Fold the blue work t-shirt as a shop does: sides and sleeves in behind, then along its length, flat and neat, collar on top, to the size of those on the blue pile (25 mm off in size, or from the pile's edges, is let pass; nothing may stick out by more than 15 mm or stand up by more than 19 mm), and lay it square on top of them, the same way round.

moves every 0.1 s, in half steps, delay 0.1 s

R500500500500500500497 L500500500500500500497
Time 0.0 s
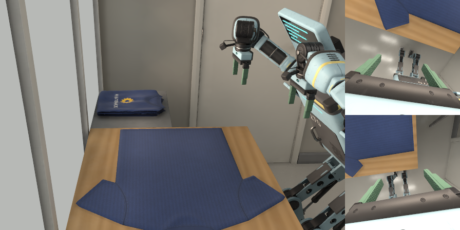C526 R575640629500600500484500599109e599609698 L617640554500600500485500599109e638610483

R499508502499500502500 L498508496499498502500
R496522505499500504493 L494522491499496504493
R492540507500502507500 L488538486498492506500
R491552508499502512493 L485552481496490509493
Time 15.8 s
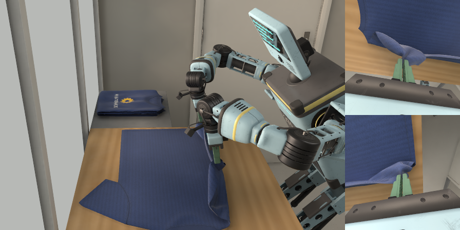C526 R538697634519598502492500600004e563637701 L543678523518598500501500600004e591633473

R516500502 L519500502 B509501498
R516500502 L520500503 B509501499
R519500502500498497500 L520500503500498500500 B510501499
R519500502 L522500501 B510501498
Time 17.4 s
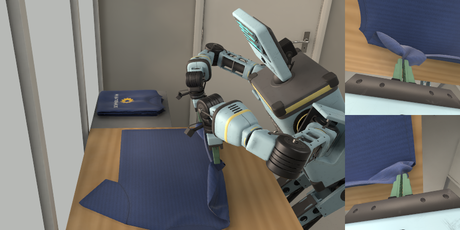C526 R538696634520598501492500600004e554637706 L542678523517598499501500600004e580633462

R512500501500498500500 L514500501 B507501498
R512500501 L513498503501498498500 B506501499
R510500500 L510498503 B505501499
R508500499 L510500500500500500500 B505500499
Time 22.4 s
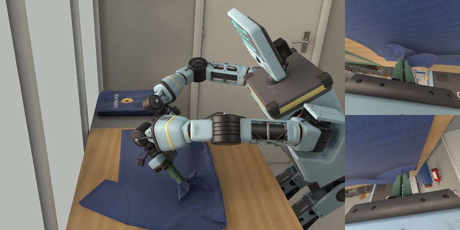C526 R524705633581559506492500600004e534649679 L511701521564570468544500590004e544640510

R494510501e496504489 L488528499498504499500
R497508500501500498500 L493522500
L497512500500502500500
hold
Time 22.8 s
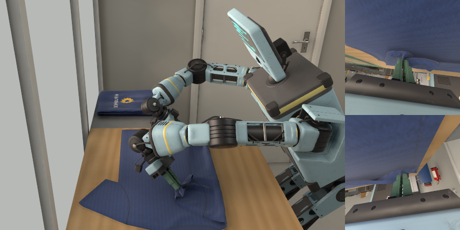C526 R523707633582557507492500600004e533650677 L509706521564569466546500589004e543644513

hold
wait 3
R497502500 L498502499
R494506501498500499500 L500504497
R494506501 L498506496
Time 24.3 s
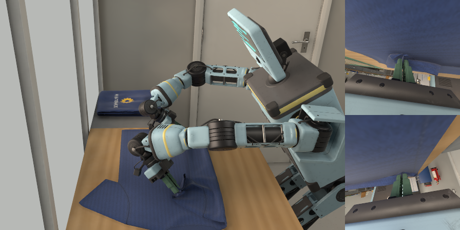C526 R520709634582557506492500600004e533652675 L508708519564569467546500589004e543646513

hold
R500500503500500500507 L499502502502500501507
R499500504500500500518 L497502500502500501518
R498500506 L497500500
R498500506500500500507 L497500500501500498506
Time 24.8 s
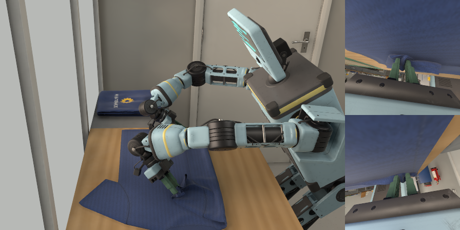C526 R520709634582557506492500600022e533652675 L508708519563570467546500589022e543647513

R496500505 L496500502500500500500
R494500505500500503506 L496500502500500503507
R494498505 L493498502
R494498505500500503507 L493498502503500502507
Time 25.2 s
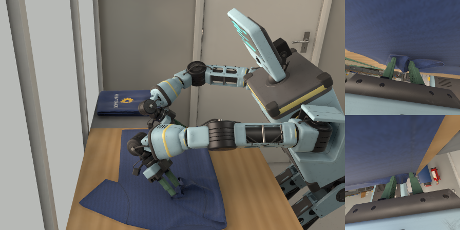C526 R519709635581558506492500600035e533652675 L507708519563571467546500589035e543647514

R492498504 L493500502
R489498501 L492498501502498504500
R488494499499498504500 L490492503502496507500
R488488499499500512500 L489486501504492508500
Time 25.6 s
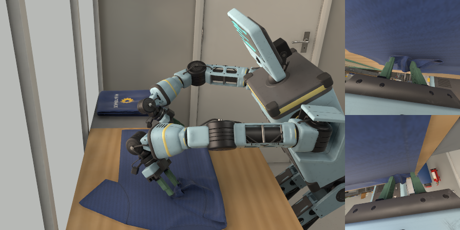C526 R517709636581559506492500600042e533652675 L505708520561573469545499589042e543646514

R485476496499500514500 L486476502504490511500
R480466497499500514500 L482466504504488511500
R478460496499500514500 L479458504506488512500
R479458494500500513500e502462497 L480458503504490511500
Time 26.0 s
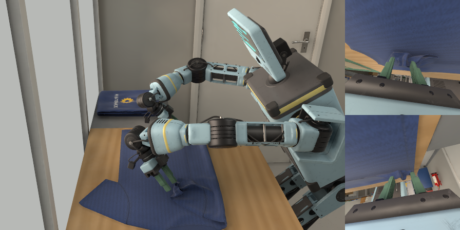C526 R513703635574567506492500600042e533646676 L502702521558578476538500592042e543642513

R488474496500500507500e499476494 L487472500502494507500
R494490498
hold
hold
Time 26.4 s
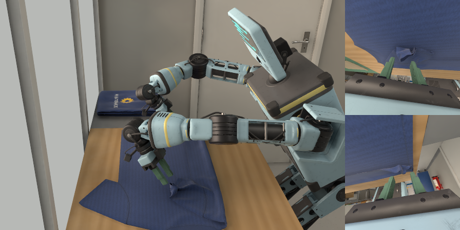C526 R511698635571571506492500600042e533643675 L500697521555581480535500594042e543641513

hold
hold
hold
R506500499501502506497 L504500498502498504497
R514498498500506513500 L510500497503494510493
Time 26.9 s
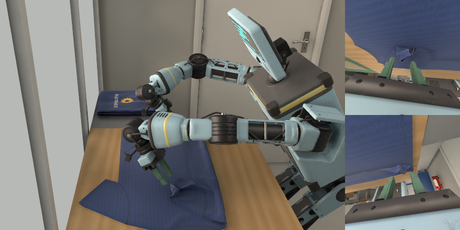C526 R511698635570571506492500600042e534642677 L500697521555581480535500594042e544640511

R522494497501510518494 L516498495503492515500
R526494495503514522491 L522498494504490521495
R528494493503516525500 L523496493505486524500e536452427
R529496495504516528495 L523498493506486525494
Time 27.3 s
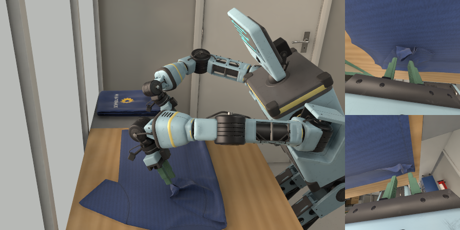C526 R516697634559581501501498600030e539637687 L504697520545588485528502596030e550631497

R530496497503516530500 L522498494506486525500
R528496496503516530494e531472542 L522498494506486525495
R526498495501516528500e532472537 L521500496506486525500e541488436
R525498494501516528495 L519500495506486525495e540500438
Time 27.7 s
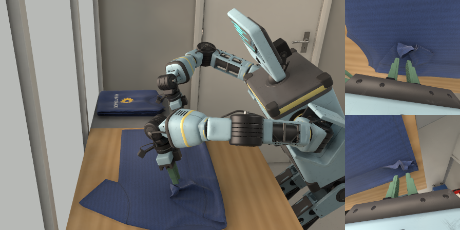C526 R522697633539592497514497599019e546631697 L509696518528596493517502598019e559625482

R524500495504516528500 L516500495506488525500
R522500497504516528500 L518500496505488524500
R525502497507516528500 L521504499503486522500e540502455
R529506495508514526500 L523508500503488522500e538516454
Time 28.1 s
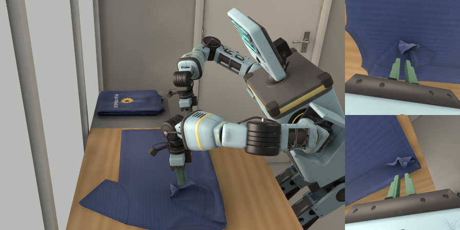C526 R527696632517598496526500597014e551627703 L513696517510600498507501600014e568625471

R530512493509514527500e506492505 L524514498503488522500e537516458
R530516493511514529500e498504499 L524520498501488521500e532512464
R526520495512514527500 L521524499499488522500e527518471
R520526497511514526500 L516526499499490522500e523526473
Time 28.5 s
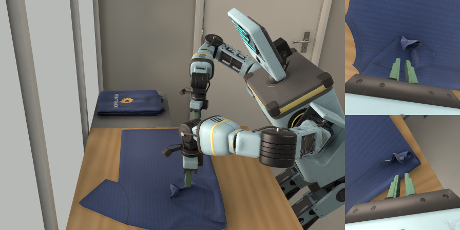C526 R534699631496600503536499593014e551626702 L518700517493600499497500600014e576629463

R510532497505510519500 L507534500501492516500e512530481
R504538498503506510500 L503540500501496508500e499524494
R500538500 L500538500e494516501
R500532500 L500530500e493512502
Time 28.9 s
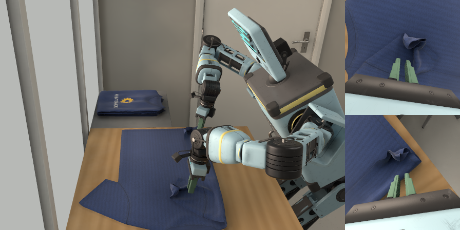C526 R536707630484598507543500590014e548628699 L519708517483598499492500600014e577634461

R500518500 L500516500e497506500
hold
hold
R500498500500500500497
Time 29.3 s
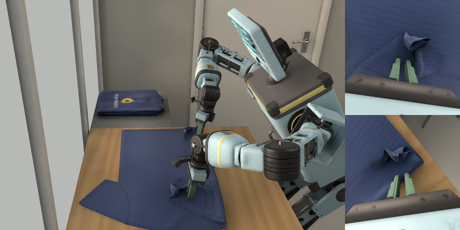C526 R536710630484598507543500590014e547629699 L519711517483598499493500600014e576635461

hold
R499500502
R495500504 L494500498
R491500506498500499500 L488500499500500497500
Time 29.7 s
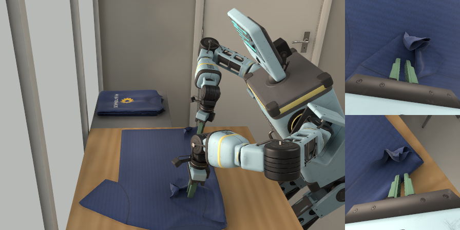C526 R536710631484598507543500590011e547629699 L519710517483598499493500600014e576635461

R487500507498500496500 L482500497501498496500
R481502511496500495503 L478500496501498496500
R479502511498500493503 L475502496501500496500
R477500513498500493497 L472500497501500496500
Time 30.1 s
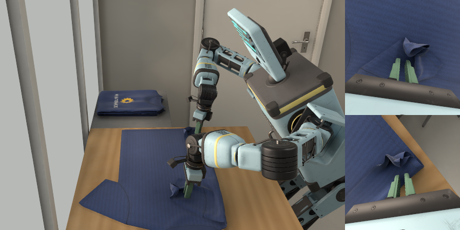C526 R532710632487599506543500590014e549630702 L515711516486599499492500600014e574635463

R476500515496500495500 L472500494501500496500
R476500515496500495500 L472500494498500496500
R476500515498502493500 L474502495499500494500
R476500515498502493500 L474500495501500496497
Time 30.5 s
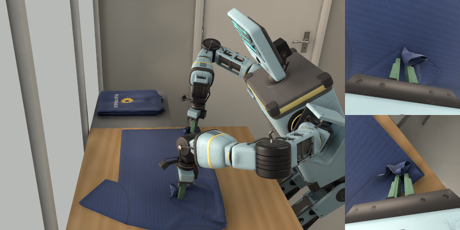C526 R527710636492600503543500590011e551632705 L509711515489599499492500600014e570636466

R477502513496500495500 L472500494501500496509
R477502513496500495503 L474500495499500494500e480500520
R476502515498500493500 L475502496500500493500e483496519
R475500516499500494500 L475502493502500494500
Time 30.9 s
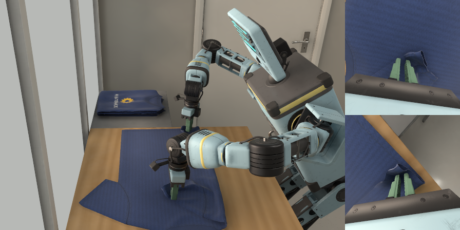C526 R522710639497600501543500590014e552633706 L503711514494600499492500600013e566636470

R476500515498500496497 L475500493499500494500
R476498515496500495500 L476500495499500494500
R478500516496500495500 L475500496499500494500
R476502515496500495500e500500500 L475502496500500493500
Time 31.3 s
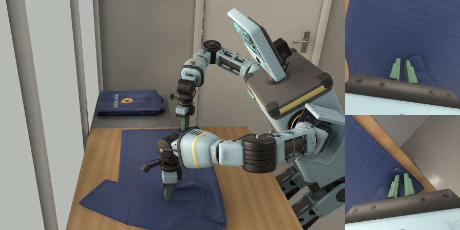C526 R517710642502600499543500590011e552635707 L498711512499600500492500600013e562637474

R476502515498500493500 L476502495500500493500
R476500512496500492500 L476500492500500493500
R480494510496500489503 L478494493500500493500
R485486506496500489503 L481486495500500493500
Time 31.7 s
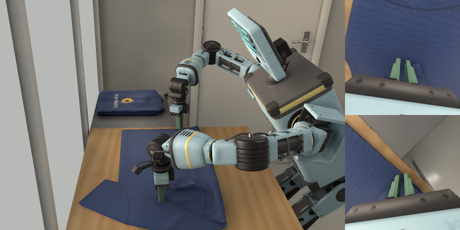C526 R512710645508600496543500590011e552636706 L492711511504600501492500600013e558639479

R490478500496500492500 L485478496
R494474501496500495500 L490474497500500497500
R497474500498500496500 L494472498
R497478500498500496500 L498474499501500498500
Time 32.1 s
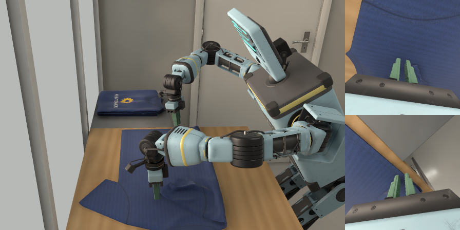C526 R510706645513599494543500590014e551635706 L489706510508600501492500600013e556638482

R497482500 L498480499501500498500
R500488500500500497500 L498486499
R500492500
L500498500
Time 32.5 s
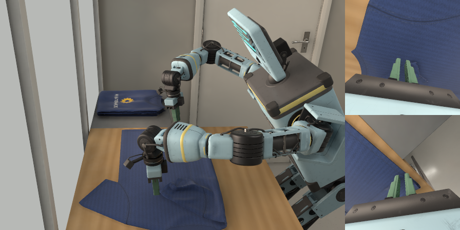C526 R509702645516598493543500590014e551634706 L489702510508600501492499600013e556637482

hold
hold
R506500492498496499504 L508500499500494500506
R513498483498492496513 L517500498499488502516
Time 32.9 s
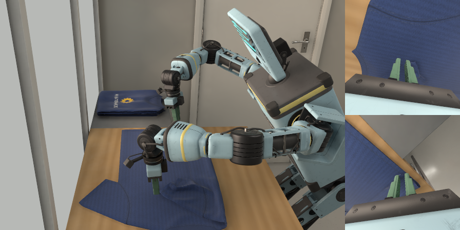C526 R510702645516598492542500591015e551634706 L490702510509600501490499600014e557637481

R521496473499490492500 L524500498498482503500e519482479
R525496464497488490511 L530500497498476503513
R528496461496484489500e484492478 L534500498498472503500
R528496461497484488510 L535500497499472504513
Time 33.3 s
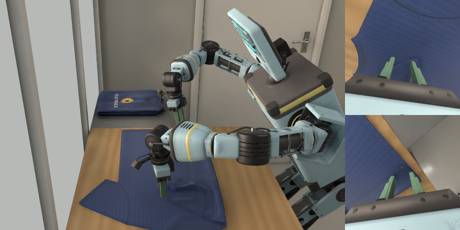C526 R515701637524597493533499594038e548633702 L496702510506600501473501596041e561634476

R528496461497484488500 L534500496499470504500
R528498461495482486511 L531500496498470503513
R527498465495482486500 L527500498498472503500
R524498465496484489511 L526498499499470504512
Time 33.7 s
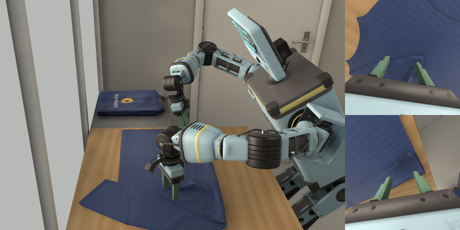C526 R522700628535593494519499598066e544634696 L504702509502600500450501587074e567632470

R522498469496484489500 L521498499499470504500
R523500467495482486508 L520500497499472502505
R526502462498484486500 L520504497499476502500
R531504456501486486509e477502457 L521510499500478500506e512494491
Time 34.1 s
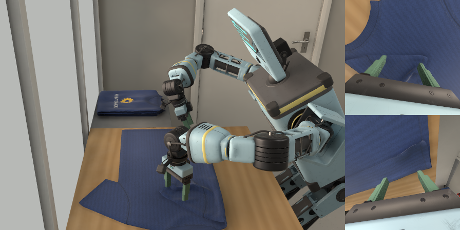C526 R527700622544590497507500600078e540636689 L508702509500600500435500576085e571632467

R533508450499486484500e476504452 L521514499500480500500
R532512452499484484508 L520520497500480500504
R525516461499484484500 L513526500500480500500
R519518472498486486500 L508528499500482500500
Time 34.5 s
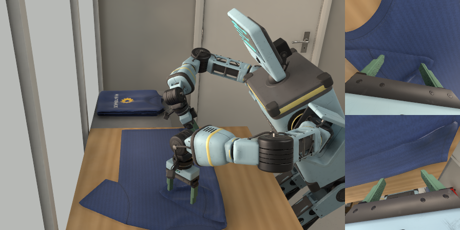C526 R534703611554584503495500600095e535638678 L512706508500600500423500564095e572632465

R511522483499492492500 L504528501500490500500
R506524492 L502524501
R502514497 L500514500
hold
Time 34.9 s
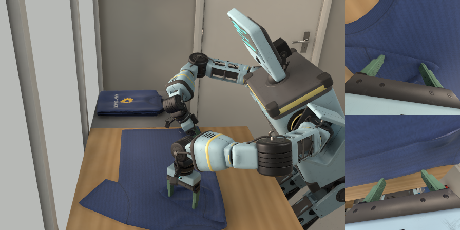C526 R535707609557582505492500600095e533642675 L512711509500600500421500561095e572634465

R500500500
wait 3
L500502500
L500504500
L500504500
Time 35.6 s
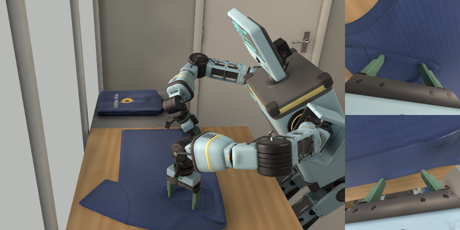C526 R535707609557582504492500600095e533642675 L512712509500600500421500561095e572634465

L500504500
hold
hold
hold
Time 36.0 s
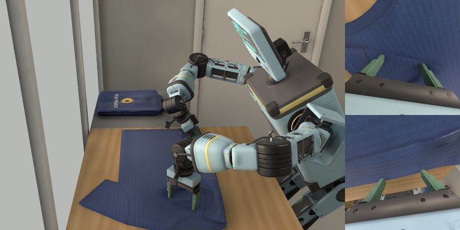C526 R535707609557582504492500600095e533642675 L512712509500600500421500561095e572635465

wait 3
L501500498500498500500
L501500496500496500500
L503502492500494500500
L504502491500494500500
L504500491500494500500
